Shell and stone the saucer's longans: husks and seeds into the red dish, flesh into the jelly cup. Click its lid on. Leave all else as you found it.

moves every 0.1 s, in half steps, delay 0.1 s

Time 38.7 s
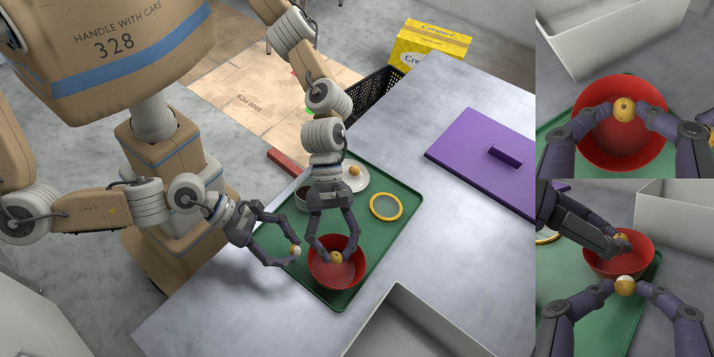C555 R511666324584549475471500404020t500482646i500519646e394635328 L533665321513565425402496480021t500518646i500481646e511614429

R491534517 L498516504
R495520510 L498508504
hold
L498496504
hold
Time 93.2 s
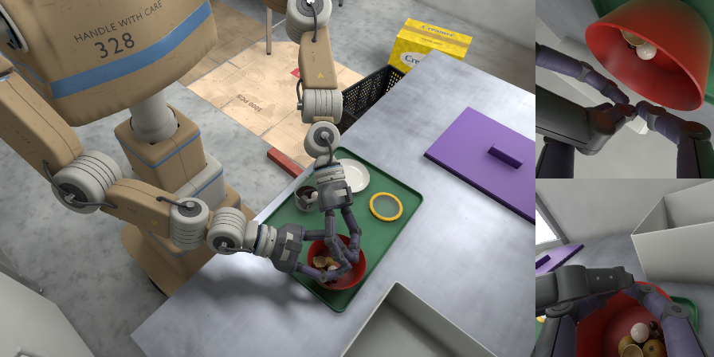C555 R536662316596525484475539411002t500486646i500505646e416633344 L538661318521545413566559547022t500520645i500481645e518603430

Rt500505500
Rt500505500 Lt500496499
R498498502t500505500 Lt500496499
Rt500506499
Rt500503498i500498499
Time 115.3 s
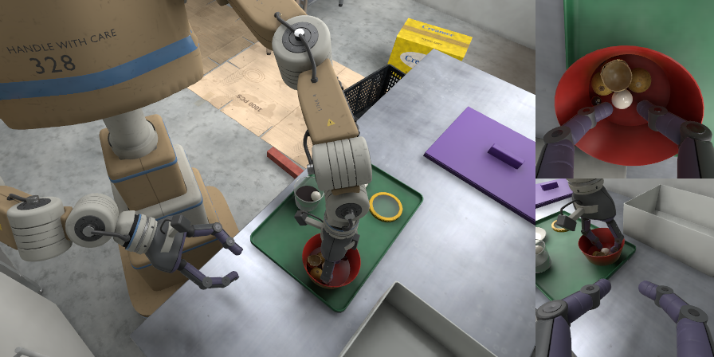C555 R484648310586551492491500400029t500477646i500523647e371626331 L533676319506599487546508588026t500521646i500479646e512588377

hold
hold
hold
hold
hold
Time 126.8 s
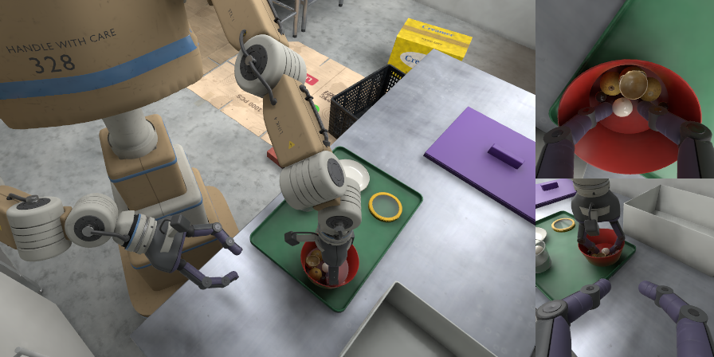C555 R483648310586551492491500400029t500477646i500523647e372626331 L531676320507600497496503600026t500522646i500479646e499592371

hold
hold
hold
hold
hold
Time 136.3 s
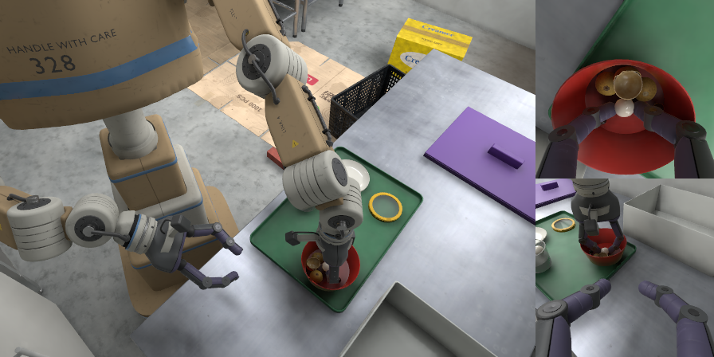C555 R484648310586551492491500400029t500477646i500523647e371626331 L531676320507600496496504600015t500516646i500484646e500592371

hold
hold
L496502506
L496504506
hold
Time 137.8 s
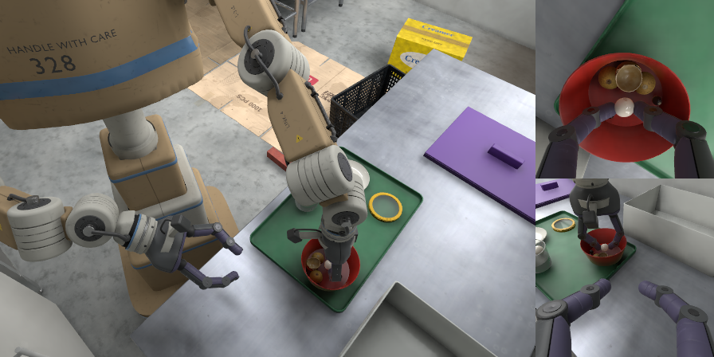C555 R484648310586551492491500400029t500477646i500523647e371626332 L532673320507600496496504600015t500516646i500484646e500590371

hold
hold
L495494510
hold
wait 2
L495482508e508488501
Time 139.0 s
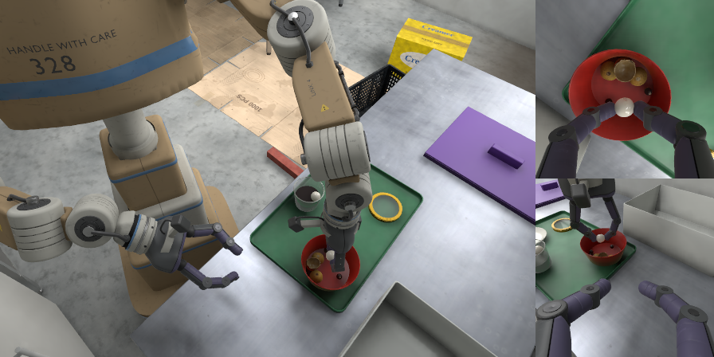C555 R484648310586551492491500400029t500477646i500523647e371626332 L531664322505600494491506599015t500516646i500484646e511581375

L485472555479468517500
L484482561479462521500i500511496
L482488565480460525500
L480494565480458527500
L480496567480458529500
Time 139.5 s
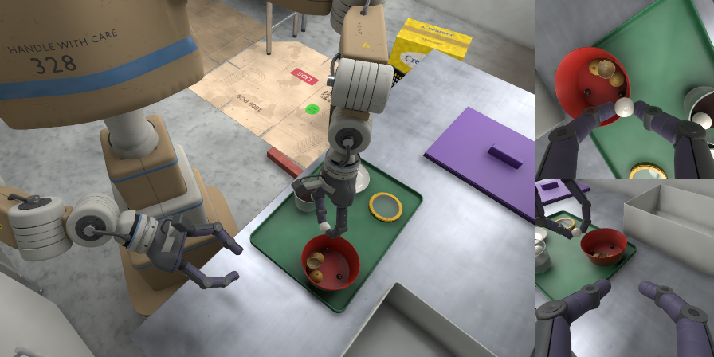C555 R484648310586551492491500400029t500477646i500523647e371626331 L528659336494597475459520589015t500516646i500484646e537580402

L480498567480460533500
L482498567482462535500
L482500567482462537500
L482500563484464537500
L482498563486466537500
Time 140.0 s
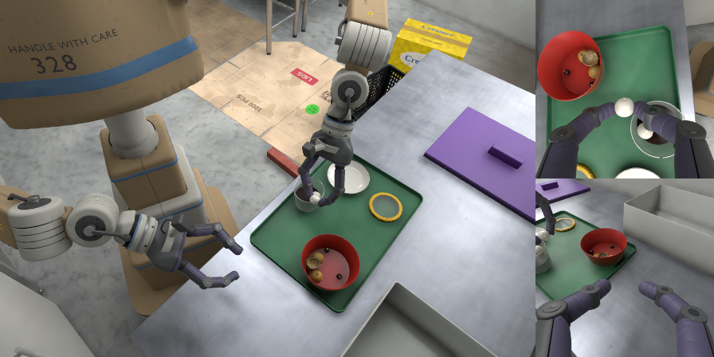C555 R484648310586551492491500400029t500477646i500523647e371626331 L524658352481587454424517563015t500516646i500484646e545586434

L483496553488472533500
L488496539492480525500
L491498521495490514500
L494498506
hold
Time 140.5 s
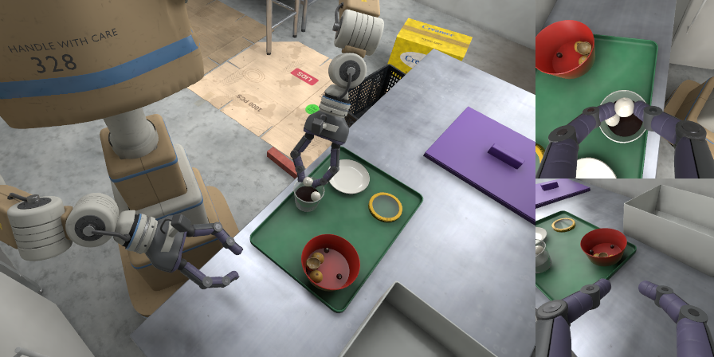C555 R484648310586551492491500400029t500477646i500523647e371626331 L521658362473578443412503547015t500516646i500484646e543585454

L498498502500500500500
L498500502
L498510502
L498520500
L498526500
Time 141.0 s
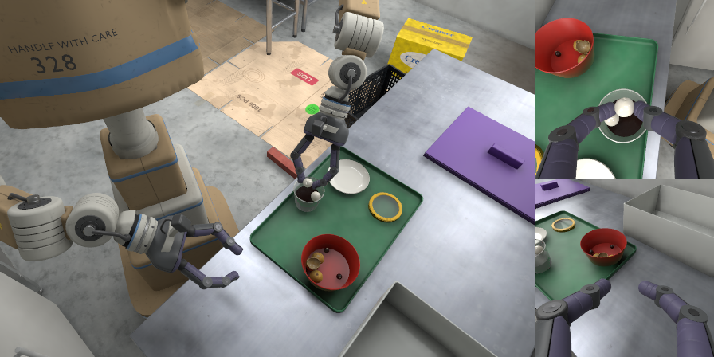C555 R484648310586551492491500400029t500477646i500523647e371626331 L522659362473578443412503547015t500516646i500484646e543585454

L496524500
L496514500
hold
hold
hold
hold
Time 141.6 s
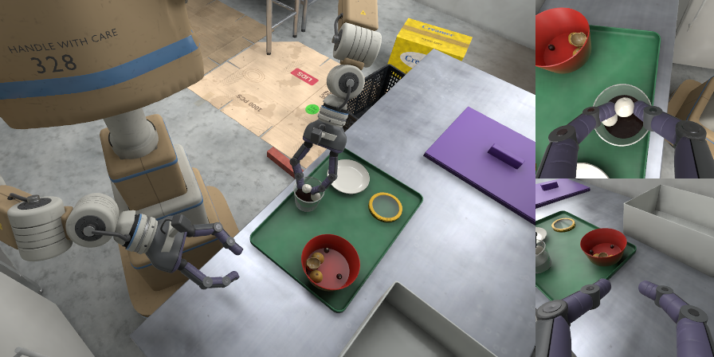C555 R484648310586551492491500400029t500477646i500523647e371626331 L522664362473578443412503547015t500516646i500484646e544587453

L498496500
L498496496
L498496494
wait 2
Lt500494498
Lt500497499i500505498
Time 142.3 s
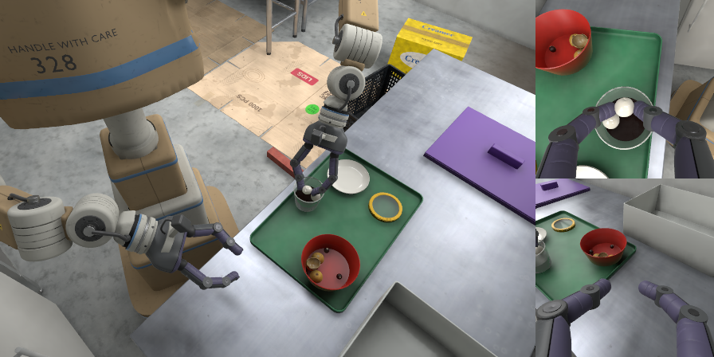C555 R484648310586551492491500400029t500477646i500523647e371626331 L522664361473578443412503547015t500516646i500484646e544587452

Lt500501500i500499500
Lt500503500i500497500
Li500497500
hold
Lt500501500
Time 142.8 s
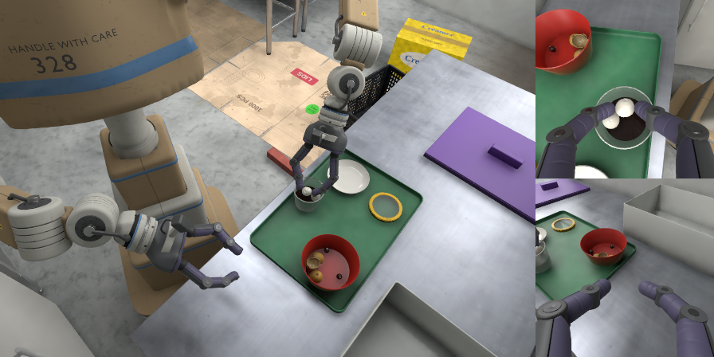C555 R484648310586551492491500400029t500477646i500523647e371626331 L522664361473578443412503547021t500519646i500482646e544587452

L500488500t500501500i500499500
L504474500t500503500i500497500
L518468501502498500500t500515500i500485500
L538470500504496500500t500526500i500474500
L564480496506492500500t500528500i500471500
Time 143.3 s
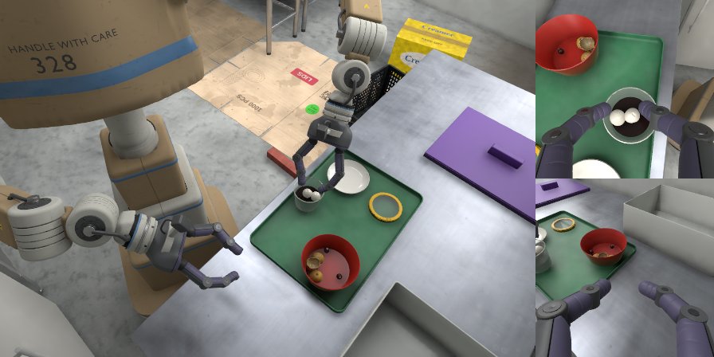C555 R484648310586551492491500400029t500477646i500523647e371626331 L525660361473578444411503546037t500528646i500474646e544586453

L586494493508490500500
L600504494510488497500
L606510493510488497500t500503500e507502453
L606510493510486497500e507500445
L602508494510486495500
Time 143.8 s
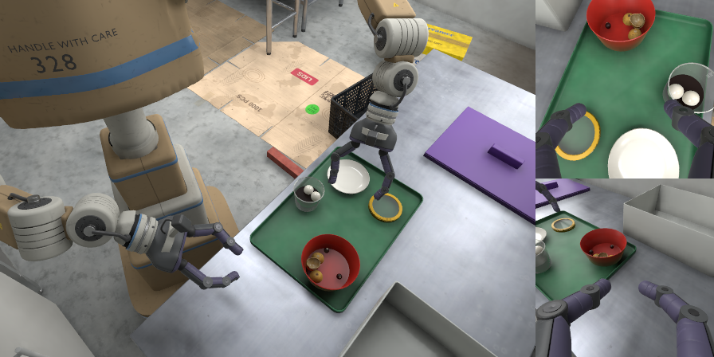C555 R484648310586551492491500400029t500477646i500523647e371626331 L550660359478582447407500538086t500551646i500449646e545586447

L588508497510488495500
L570508496508492498500
L542502497504494498500
hold
hold
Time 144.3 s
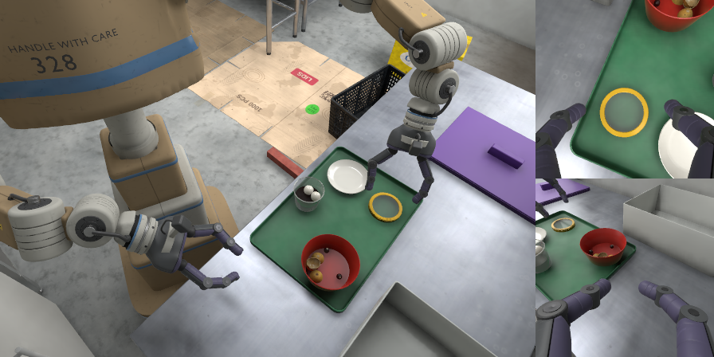C555 R484648310586551492491500400029t500477646i500523647e371626331 L568663358483585451405499530086t500552646i500449646e545586434

hold
L496498500
hold
L496500500
L496508502
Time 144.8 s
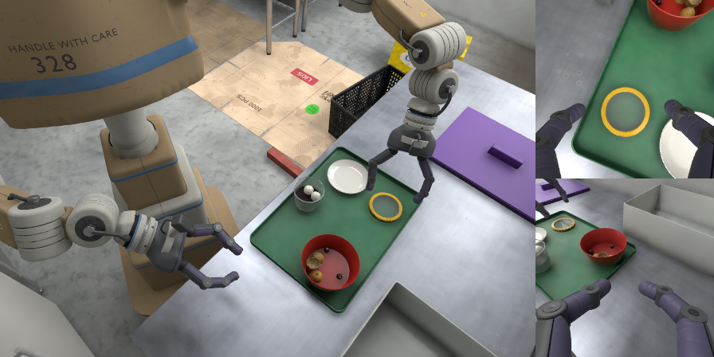C555 R484648310586551492491500400029t500477646i500523647e371626331 L569663358484586451405499530086t500552646i500449646e545586434

L494520502
L494532502500498498500
L496540502
L496542504502498498500
L494540502502498498500
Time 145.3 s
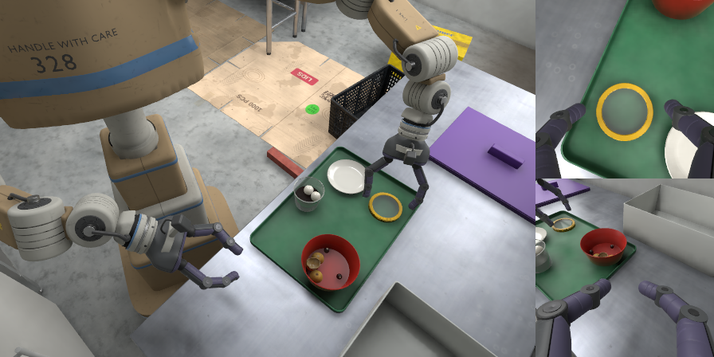C555 R484648310586551492491500400029t500477646i500523647e371626331 L568671358485586451404500529086t500552646i500449646e545589433

L494530502
L496520502500498500500t500493500i500506500
L496508502
hold
Lt500498500i500506501
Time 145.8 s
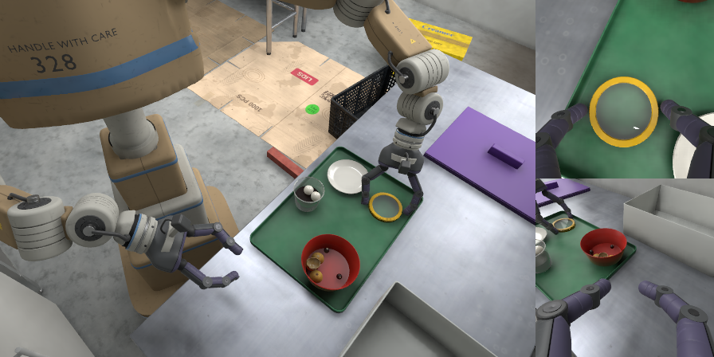C555 R484648310586551492491500400029t500477646i500523647e371626331 L568677358486586451404500528080t500547646i500451646e544593431

Li500506500
hold
Lt500503500
Li500506500
hold
Li500506501
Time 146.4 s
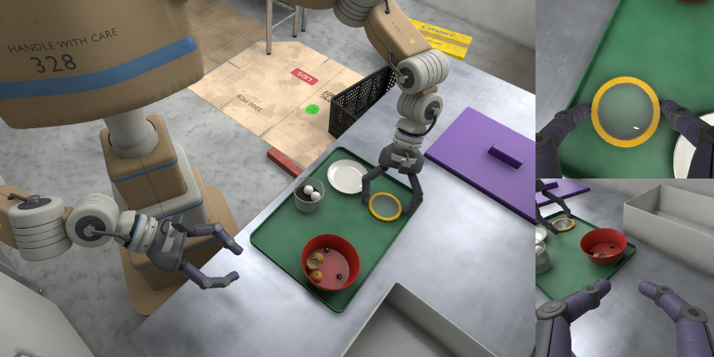C555 R484648310586551492491500400029t500477646i500523647e371626331 L568677358486586451404500528077t500548646i500455646e544593431

hold
Li500506501
Li500505500
Lt500498500i500502500
Lt500493500i500508500
Lt500489500i500514499
Lt500488499i500517498
hold
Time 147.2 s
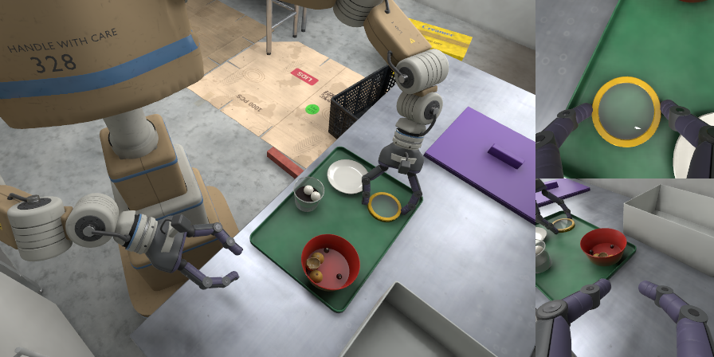C555 R484648310586551492491500400029t500477646i500523647e371626331 L568677358486586451404501528072t500546646i500458646e544593432

Lt500489499i500517498
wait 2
L494480502
L494458502
L492430502
L486418503500502500500
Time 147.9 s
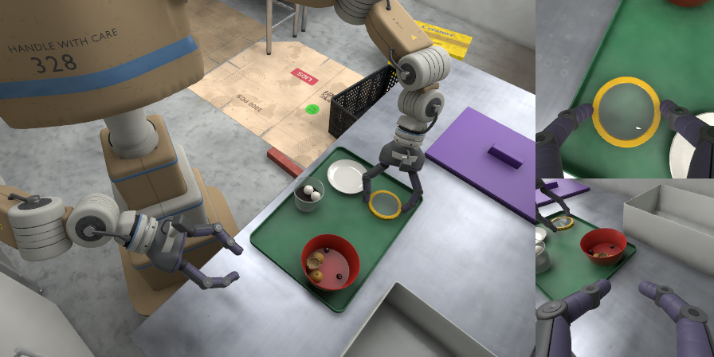C555 R484648310586551492491500400029t500477646i500523647e371626331 L568674358486586451404500528071t500546646i500458646e544591433

L466428504500506500500
L440444504502512500500
L410468508502520500500e501484524
L388484509500524500500e502490526
L380496509500526502500e499500516
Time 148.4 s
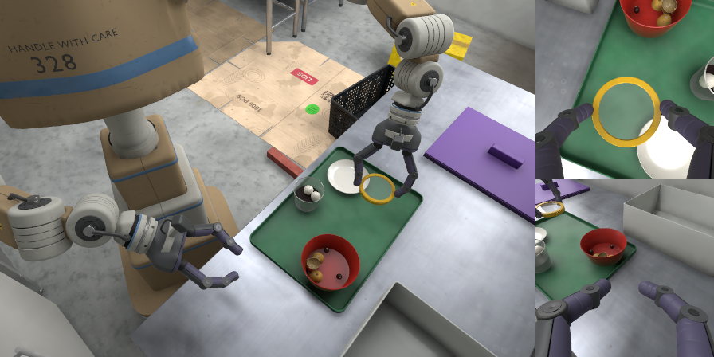C555 R484648310586551492491500400029t500477646i500523647e371626331 L557659359483587453407501536071t500546646i500458646e545585440

L378498510500528502500e499502508
L388502509500526502500
L400506508500522502500
L428508506500516502500
L454510505500510502500
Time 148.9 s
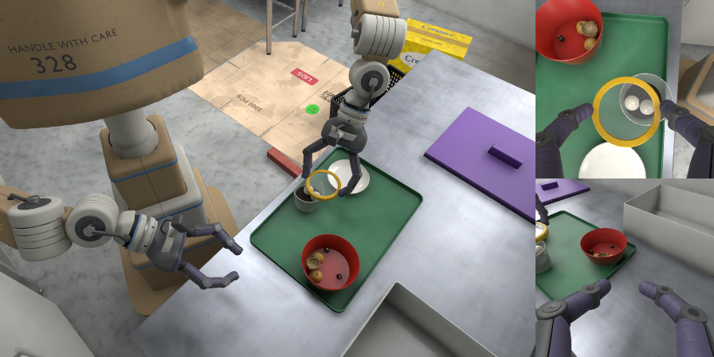C555 R484648310586551492491500400029t500477646i500523647e371626331 L528659361473587458416501555071t500546646i500458646e545585443

L480506503
hold
hold
hold
L498500500498500500500
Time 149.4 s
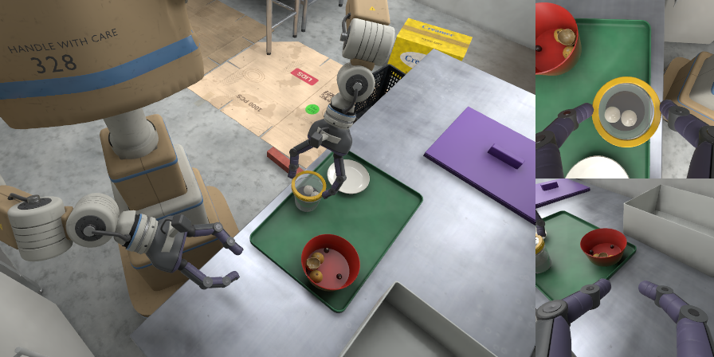C555 R484648310586551492491500400029t500477646i500523647e371626331 L522661361470586459419500559071t500546646i500458646e545586443

L498504498
L500508500
L500510500
L498510500
L498506500
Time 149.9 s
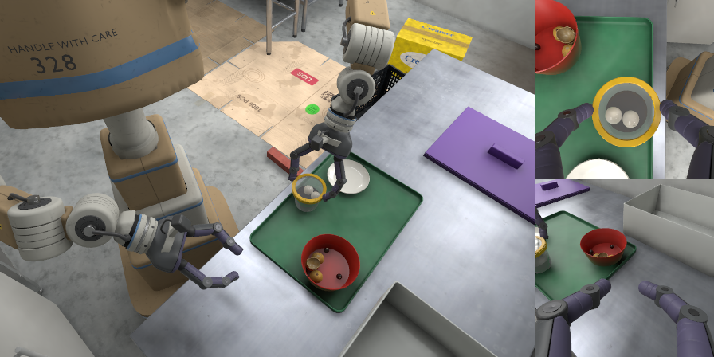C555 R484648310586551492491500400029t500477646i500523647e371626331 L523663361470586459419500559071t500546646i500458646e545586443

L498502502
L496498502
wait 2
Lt500492500i500513499
Lt500497500i500504500
Lt500501500i500499500
Lt500503500i500497500
Lt500504500i500496500
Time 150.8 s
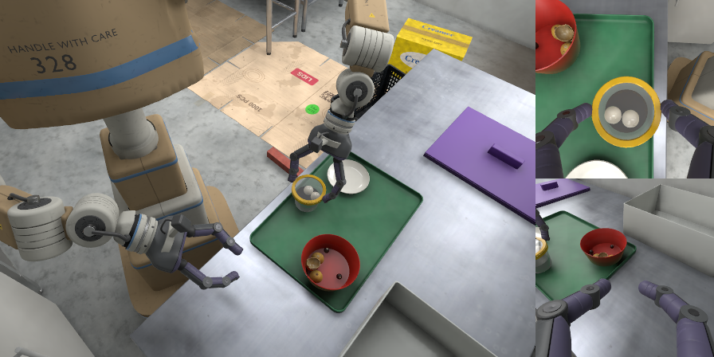C555 R484648310586551492491500400029t500477646i500523647e371626331 L523664361470586459419500559075t500548646i500456646e545587442

hold
Lt500501500i500496500
Lt500499500
L498494502
L496484504
L496476504t500493500i500507500
L496480504t500487500i500513500
hold
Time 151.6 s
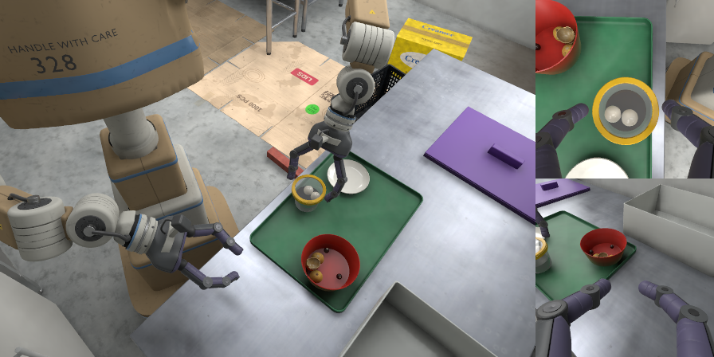C555 R484648310586551492491500400029t500477646i500523647e371626331 L523662361470586459419500558079t500548646i500453646e545586443

Lt500491500i500511500
Li500505500
Lt500496500i500504500
Lt500495499i500508499
Lt500498500i500502500
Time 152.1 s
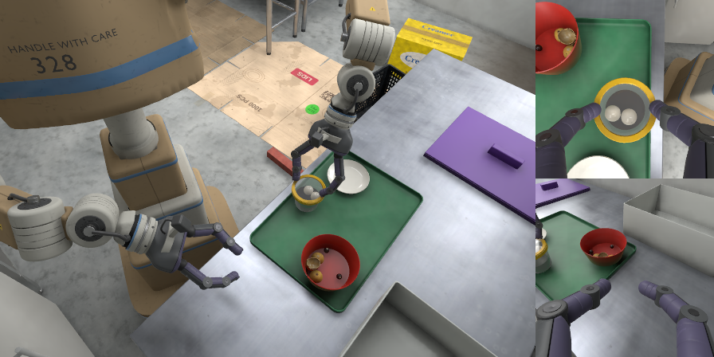C555 R484648310586551492491500400029t500477646i500523647e371626331 L523661362470586459419500559052t500535646i500466646e545586443

Lt500492499i500511498
L496500500t500501501i500498501
L496504500i500497501
L496510502
L496514502i500495501
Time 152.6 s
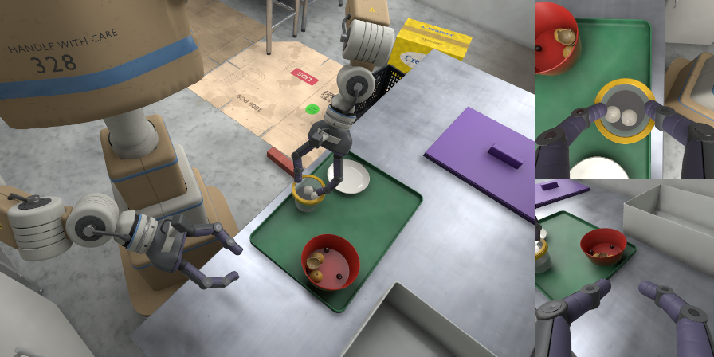C555 R484648310586551492491500400029t500477646i500523647e371626331 L523662361470586458419500559040t500530646i500473646e545586443

L498520502t500504501i500494501
L496522502t500505501i500493501
L496526504t500506501
L496528504i500492502
L496528504t500507502i500491503
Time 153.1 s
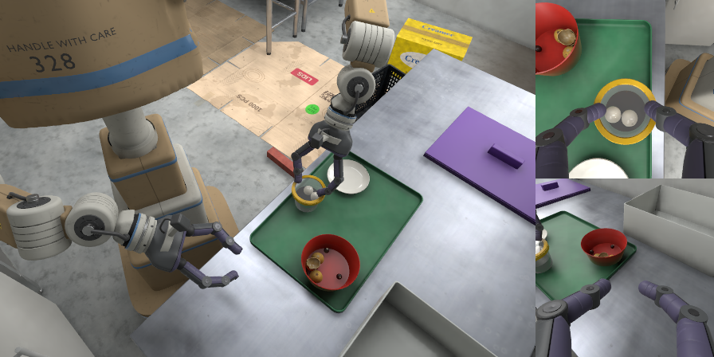C555 R483648311586551492491500400029t500477646i500523647e372626331 L523662361470585458419500559041t500530645i500472645e545586443

L496528504i500490503
Lt500507503i500489503
Lt500508503i500488503
L496524504i500487504
L496510504t500509503i500486504
L496494504t500515503i500479503
L494492504t500529501i500464500
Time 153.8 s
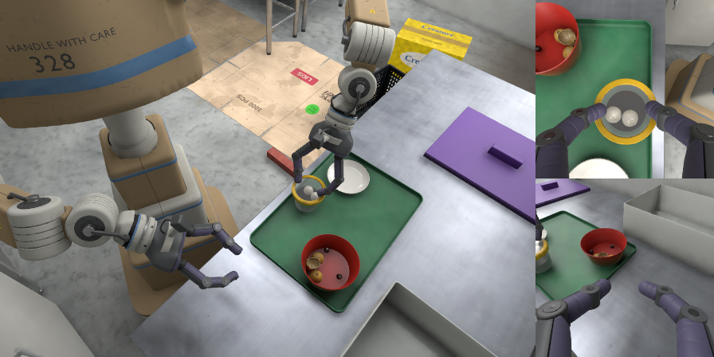C555 R484648310586551492491500400029t500477646i500523647e372626331 L523662361469586458419500559042t500530645i500472646e545587443

L494494504500500498500t500528498i500462497
Lt500510498i500484497
Lt500497499i500504499
L496504502i500513501
L498516500
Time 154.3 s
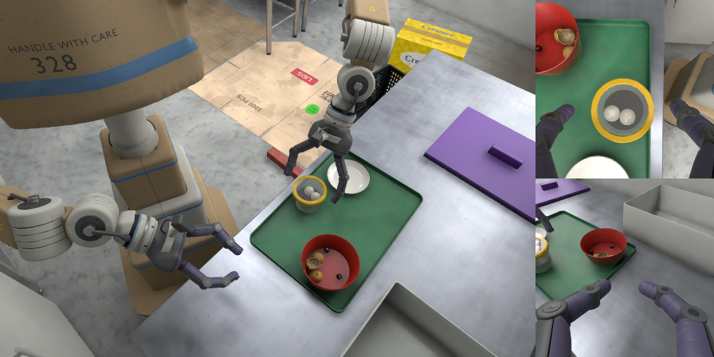C555 R484648310586551492491500400029t500477646i500523647e371626331 L523661362470586459419500559101t500556646i500439646e545586443

L498520500t500498500
L498518500t500501500i500506500
L496510502t500501500
Lt500498500i500505500
Lt500496500i500505500
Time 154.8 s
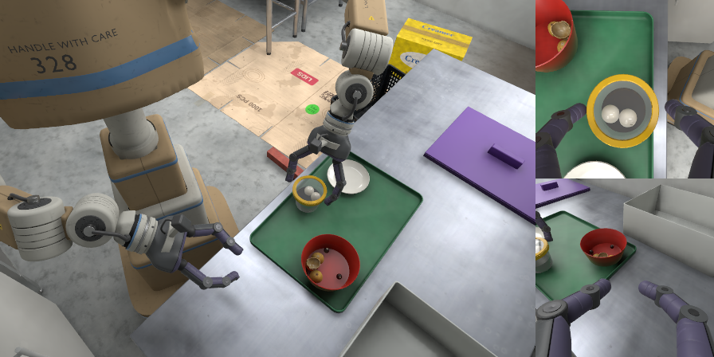C555 R484648310586551492491500400029t500477646i500523647e371626331 L523666361470586459419500559085t500553646i500451646e545588443

Lt500495500i500505500
Lt500496500i500505500
Lt500497500i500505500
Lt500497500i500505500
Lt500497500i500501500
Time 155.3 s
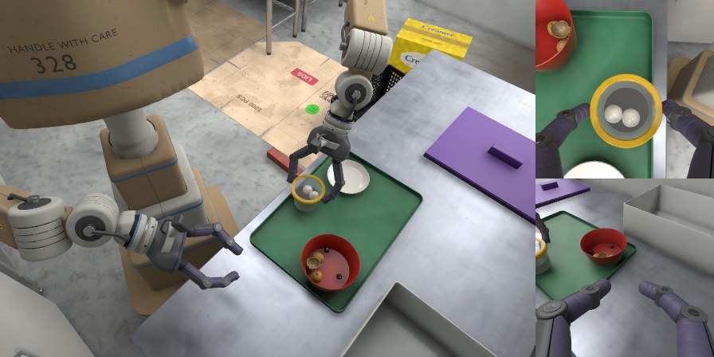C555 R484648310586551492491500400029t500477646i500523647e371626331 L523666362470586459419500559074t500547646i500457647e545588443

Lt500498500i500505500
Lt500494500i500511499
Lt500491500i500517498
hold
Lt500488499i500516498
hold
L498488500i500516498
L498480500
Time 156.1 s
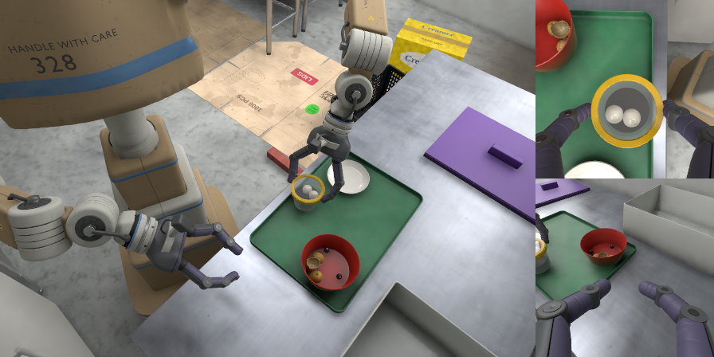C555 R484648310586551492491500400029t500477646i500523647e371626331 L523666362470586459419500559071t500546646i500459646e545588443

hold
L496492502
hold
hold
hold
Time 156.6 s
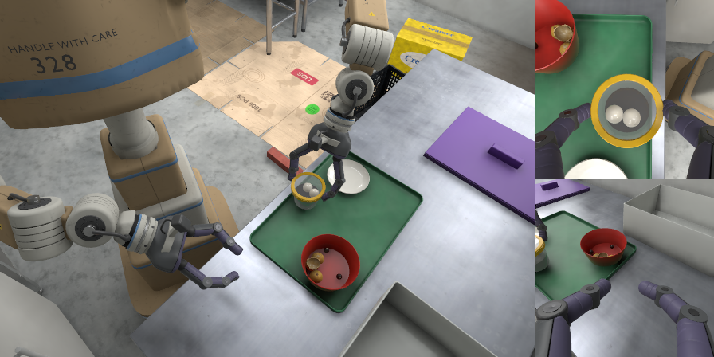C555 R484648310586551492491500400029t500477646i500523647e371626331 L523664362470586459419500559071t500546646i500459646e545587443

hold
L498500500
L498504500
L496508502
L496506502
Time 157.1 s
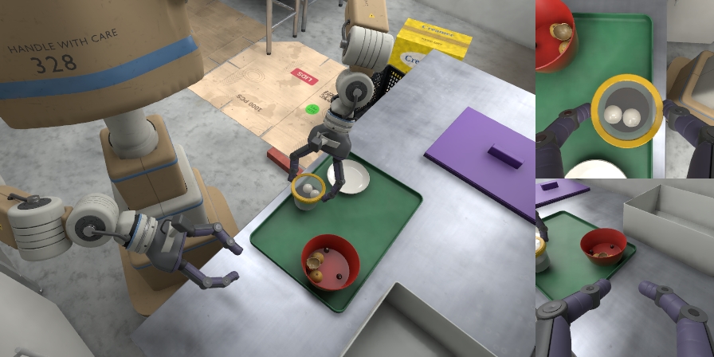C555 R484648310586551492491500400029t500477646i500523647e371626331 L523665361470586459419500559071t500546646i500459646e545587443

hold
L498498500
hold
hold
Lt500491500i500512499
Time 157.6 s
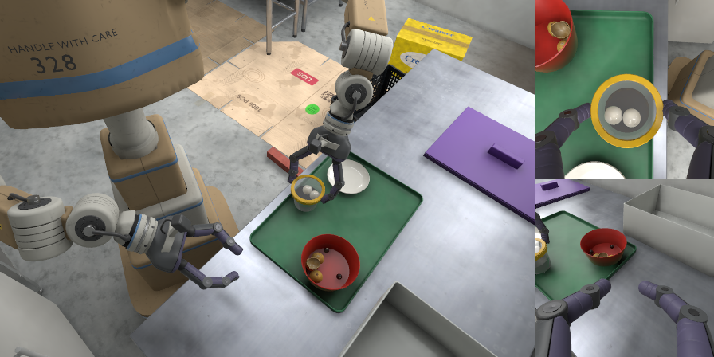C555 R484648310586551492491500400029t500477646i500523647e371626331 L523666361470586459419500559071t500547646i500459647e545588443

Lt500497500i500504500
Lt500501500i500499500
Lt500503500i500497500
Lt500505500i500495500
Lt500509500i500489500
Lt500505500i500491500
Lt500501500i500494500
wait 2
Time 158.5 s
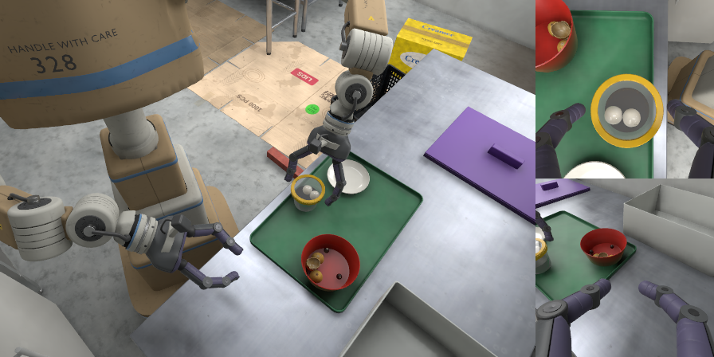C555 R484648310586551492491500400029t500477646i500523647e371626331 L523666361470586459419500559089t500553646i500448647e545588443

L496494502
L498482502
L500464504
L503442510
L507426518
L513412523
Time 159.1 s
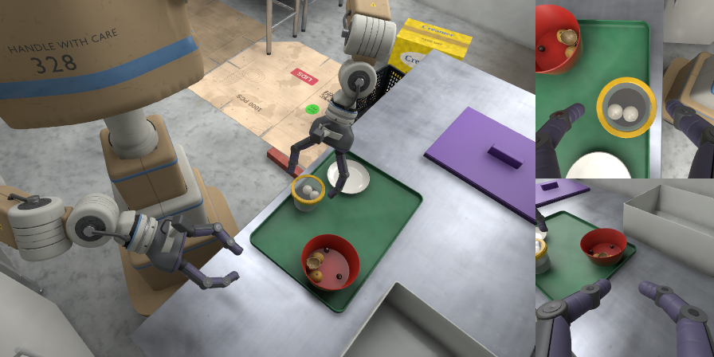C555 R484648310586551492491500400029t500477646i500523647e371626331 L523657363471586458419501559089t500553646i500448647e545586445

L516412527
L516420527
L511438521
L505464512
hold
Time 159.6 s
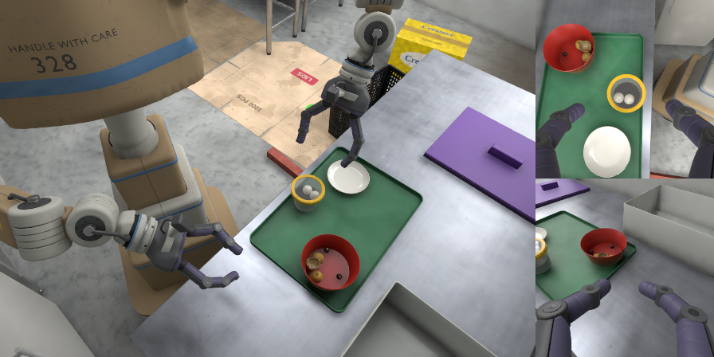C555 R484648310586551492491500400029t500477646i500523647e371626331 L528639369471586458419501559089t500553646i500448647e544580451

hold
hold
L496496502
hold
hold
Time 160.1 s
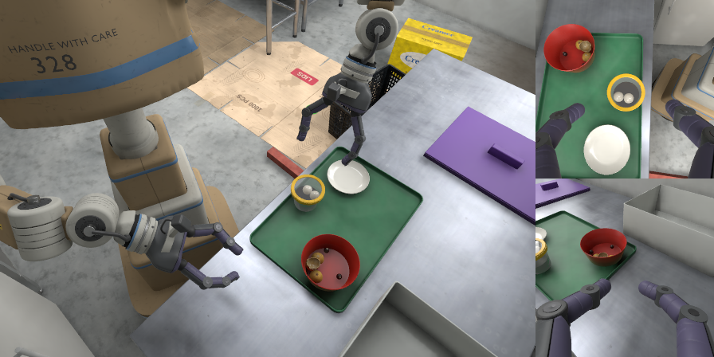C555 R484648310586551492491500400029t500477646i500523647e371626331 L528638369470586459419500559089t500553646i500448647e544580451

hold
hold
hold
hold
hold
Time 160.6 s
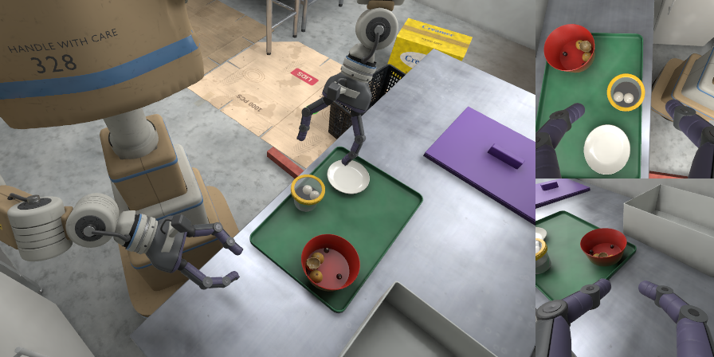C555 R484648310586551492491500400029t500477646i500523647e371626331 L528638369470586459419500559089t500553646i500448647e544580451

done
